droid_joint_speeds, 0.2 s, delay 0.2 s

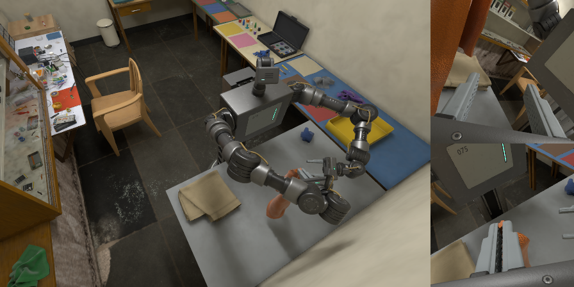R joints 120 15 -122 61 -2 115 -112, 498 -106 1286, -80 33 -50, 38 92 0, 4. L joints 92 36 -109 92 7 68 -80, 466 59 1114, -57 -82 -9, -79 52 34, 55. Torso joints 733. Base. Camera 653 -599 2038, -49 28 -83, 49 87 1

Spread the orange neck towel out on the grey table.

[0.00, 0.00, 0.00, 0.00, 0.00, 0.00, 0.00, 1.00, 0.00, 0.00, 0.00, 0.00, 0.00, 0.00, 0.00, 0.50, 0.000, 0.000, 0.000, 0.00]
